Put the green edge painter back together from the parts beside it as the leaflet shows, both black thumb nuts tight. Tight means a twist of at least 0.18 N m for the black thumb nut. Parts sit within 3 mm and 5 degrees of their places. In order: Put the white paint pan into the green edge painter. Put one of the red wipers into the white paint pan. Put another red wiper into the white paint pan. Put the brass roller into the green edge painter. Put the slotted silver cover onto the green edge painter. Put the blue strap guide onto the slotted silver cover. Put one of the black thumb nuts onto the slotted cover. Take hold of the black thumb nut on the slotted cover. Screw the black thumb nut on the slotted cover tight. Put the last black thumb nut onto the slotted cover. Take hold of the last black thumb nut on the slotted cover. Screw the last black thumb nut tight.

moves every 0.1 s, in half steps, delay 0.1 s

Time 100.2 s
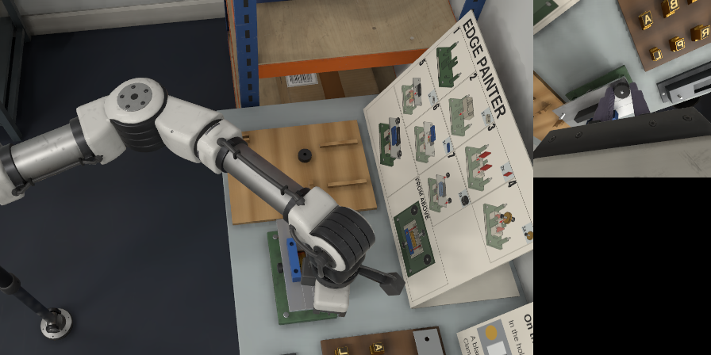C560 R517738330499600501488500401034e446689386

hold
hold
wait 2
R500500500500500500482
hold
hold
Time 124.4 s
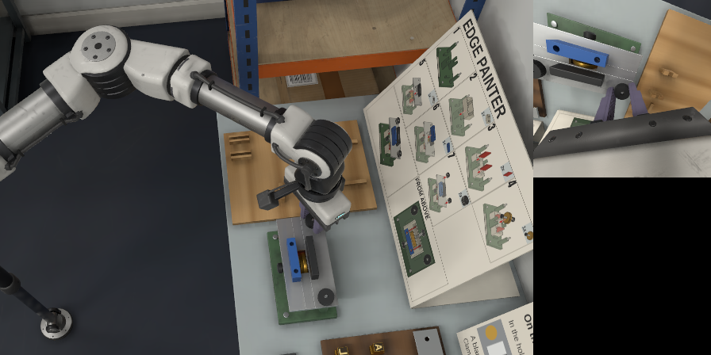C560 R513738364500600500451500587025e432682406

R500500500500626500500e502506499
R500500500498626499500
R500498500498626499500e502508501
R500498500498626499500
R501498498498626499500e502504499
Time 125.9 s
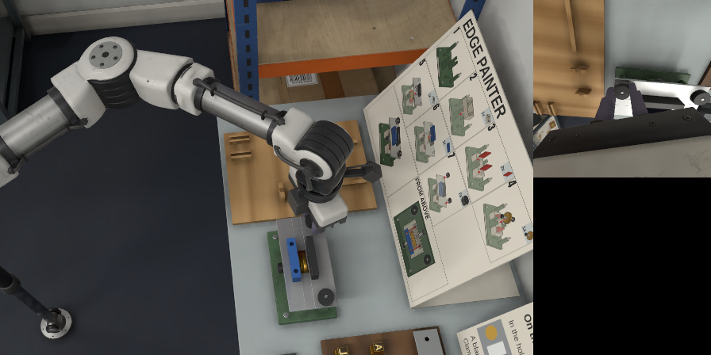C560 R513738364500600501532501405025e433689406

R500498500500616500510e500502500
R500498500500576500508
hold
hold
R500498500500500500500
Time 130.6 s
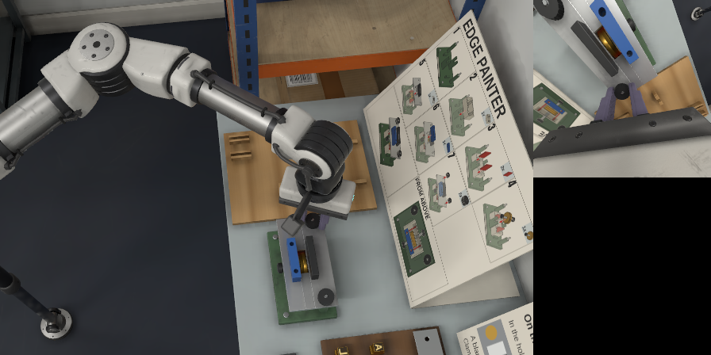C560 R513738364500600501408500539025e432680405

R500498500498624499500e501514502
R500498500500624500500
R500498500500626500500e502510501
R500498500498626499500e502506501
R502498501498626499500
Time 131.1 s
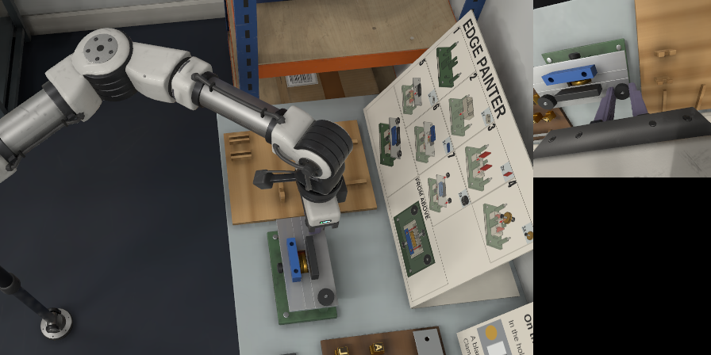C560 R512738364500600501493499600025e432684406

R501498498498626499500e502506499
R501498498498626499500
R501498498498626499500e502510501
R501498498498626499500
R501498498498626499500e502504499
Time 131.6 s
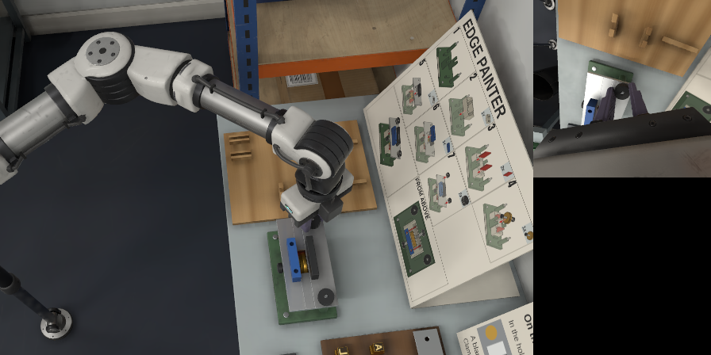C560 R513738364500600501586500551025e433686406

R501498498498626501500
R501498498499626502500e503504497
R501498498500624500500
R501498498498624499500e500500500
R501498498498626501500
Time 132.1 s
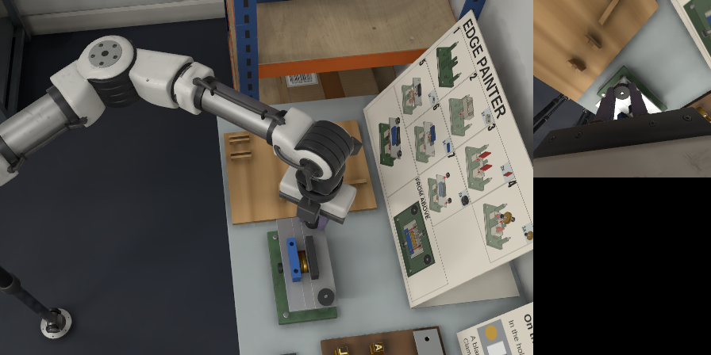C560 R513738364500600501584501446025e433688406

R500498500498626499500
R500498500498626499500e499506502
R498498499498626499500
R498498499500618500510e500498500
R500498500500576500508
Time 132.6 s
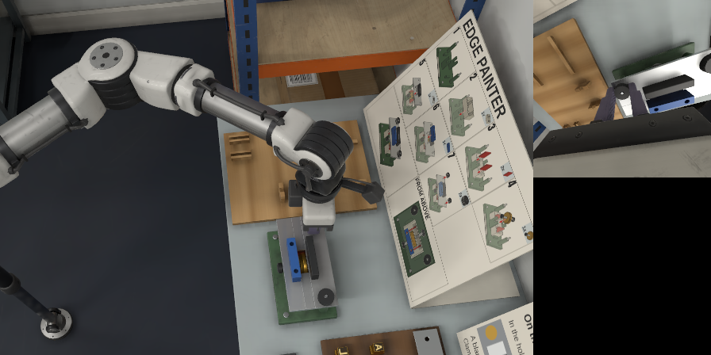C560 R513738364500600501489501401025e433689406

hold
R500498500499506502500
hold
R500500500500500500500
hold
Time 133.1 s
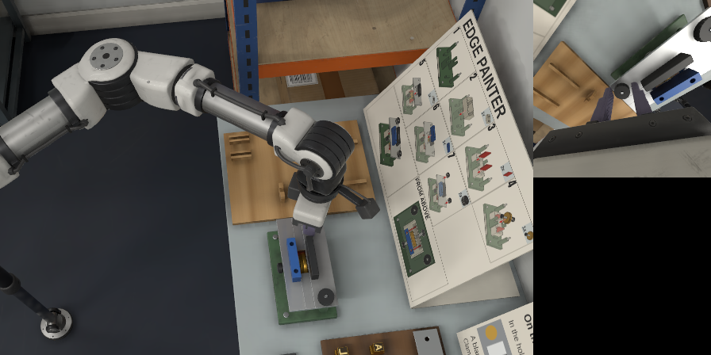C560 R513738364499600501466501406033e433689405

hold
hold
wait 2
R498500499500450500500
R500502500500402500500e500496500
R500502500500376500500
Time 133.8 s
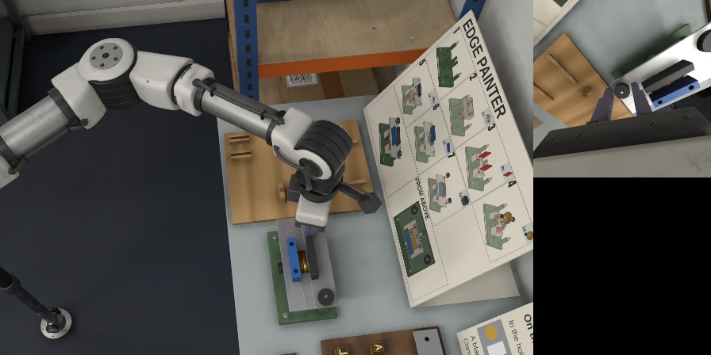C560 R513738364500600501488501401033e433689406

R500500500500374500500e500494500
R498500499500374500500
R500498500502376501500e501490498
R500500500502376501500
R501500498500374500500e500494500
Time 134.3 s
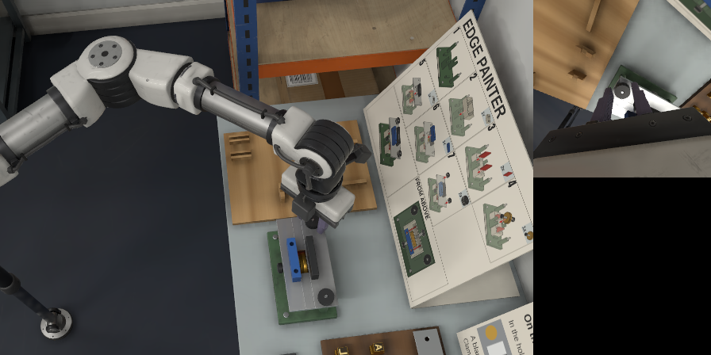C560 R513738364499600501583501444033e433688406

R500500500500374500500
R500500500502374501500e498490499
R500500500502374501500
R500500500502374501500e498488499
R500500500500376500500
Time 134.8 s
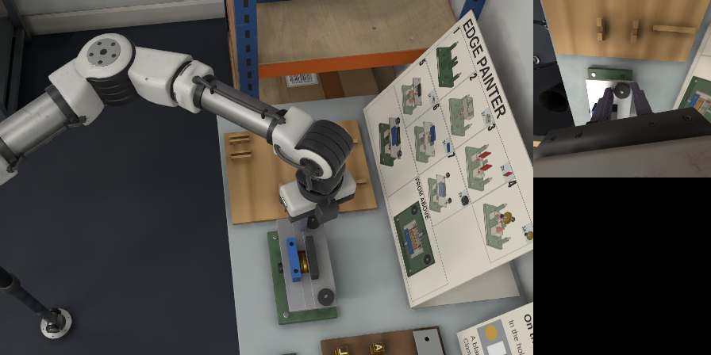C560 R513738364499600500587500550033e433687406

R500500500500376500500e498486499
R500500500500374500500
R500498500502374501500
R500500500502374501500e498490499
R500500500502374501500
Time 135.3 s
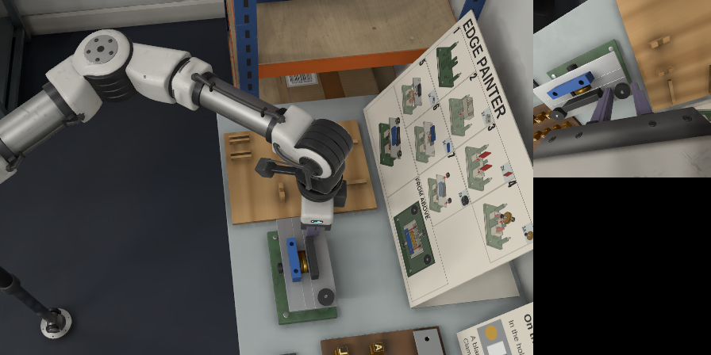C560 R513738364500600500495500600033e432684406

R500500500500374500500e498486499
R500500500500376500500
R500500500500376500500e499484498
R500500500502374501500
R500500500502374499500e499480496
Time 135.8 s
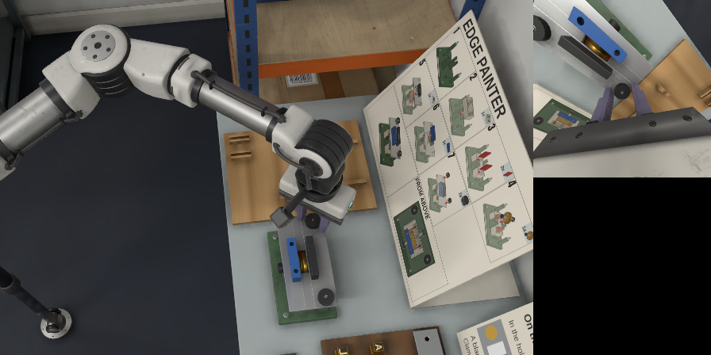C560 R513738364500600500408500540033e432681405

R500500500500376500500
R500498500500376500500e496486499
R500500500500382500482
R500500500500422500500
R500500500e501494498
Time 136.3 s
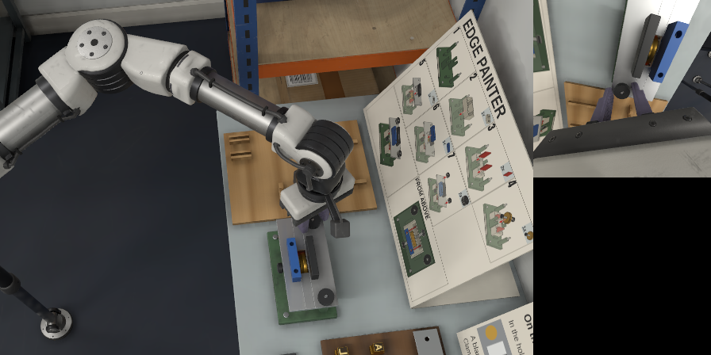C560 R513738364500600500420500440033e432678405

Re501494498
hold
hold
R500500500500508500500
R500500500500548500500
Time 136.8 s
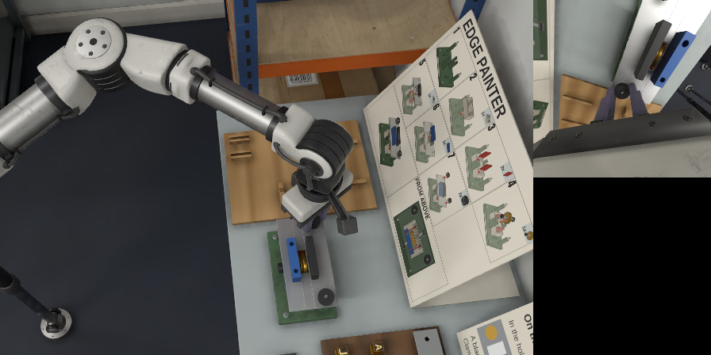C560 R513738364500600500424500436025e432677404

R500500500500592500500e501512502
R500500500500616500500
R500500500500620500500e499512504
R500500500498622499500
R500500500498622499500e499510504
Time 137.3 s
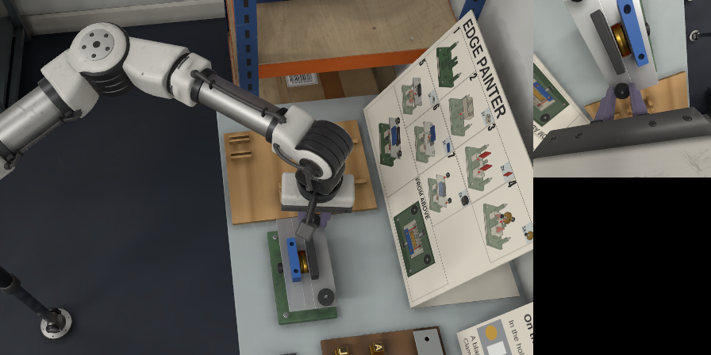C560 R513738364500600501401500515024e432680405

R500500500498622499500
R500500500498622499500e502508501
R500500500498622499500
R500500500498622499500e502508501
R500500500498622499500
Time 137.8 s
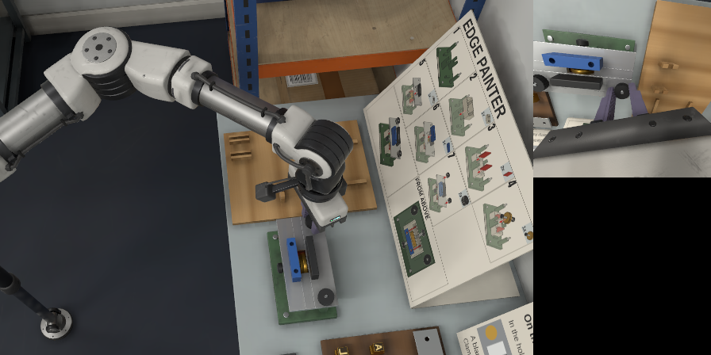C560 R513738364500600500466500594024e432683406

R500500500498622499500
R501498498498622499500e502510501
R501498498498622499500
R500498500498622499500e502506501
R500498500498622499500
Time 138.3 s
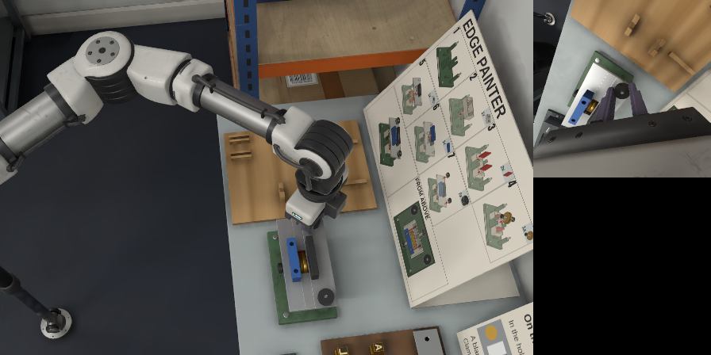C560 R513738364500600501567500574024e433686406

R500498500498622499500e502506501
R500498500498622501500
R500498500499622502500e501502498
R500498500500622500500
R500498500500622500500e500504500
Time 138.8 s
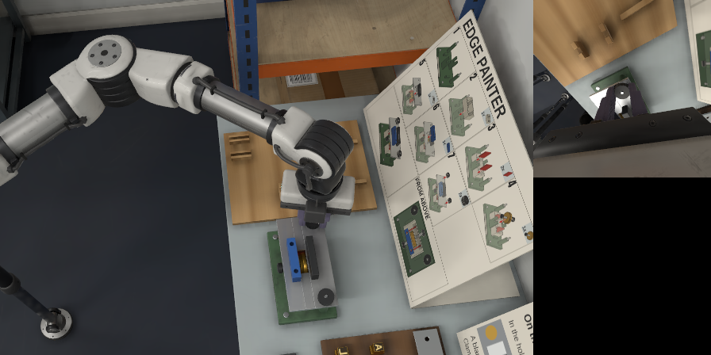C560 R513738364500600500597501477024e433688406

R500498500500620500500
R500498500500600500500e500502500
R501498498498578501500
R500498500499564502500
R500500500500556500500e500498500
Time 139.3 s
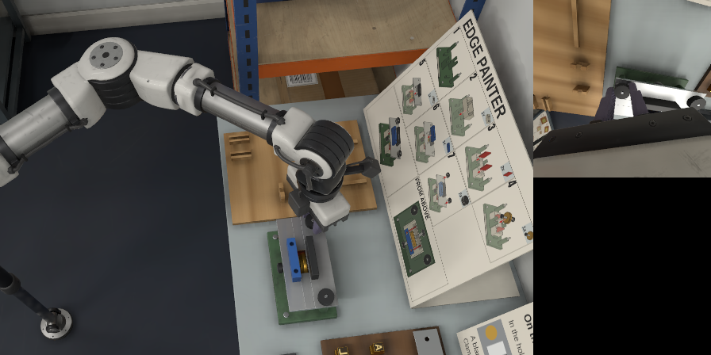C560 R513738364499600500546501411025e433689406

R500500500501536498500
R498500499500516500500
hold
hold
R500500500500522500500
